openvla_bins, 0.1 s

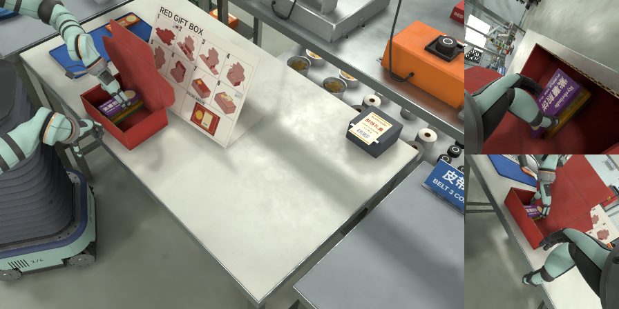R -396 -28 1229, 1 62 78, 46 -70 55, 63, tips 12 1 105, 18 76 106, 4 77 105. L -363 -173 1432, 16 49 86, -72 -54 44, 50, tips 13 -6 105, 18 -69 105, 3 -69 105. Base. Camera 1870, -1 -62 -78

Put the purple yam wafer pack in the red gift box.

128 128 128 128 128 128 200 128 128 128 128 128 128 128 128 128 128 131 132 128 128 128 112 128 128 128 128 128 128 128 128 128 128 128 128
